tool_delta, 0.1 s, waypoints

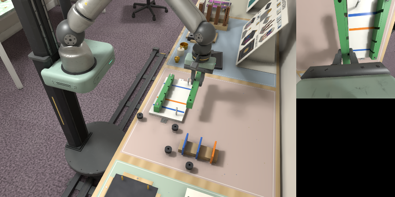R 189 658 753, 0 100 0, -94 0 34, 23. Camera 754, -1 71 71, 100 2 0

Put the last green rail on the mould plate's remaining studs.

R504518500500500499477
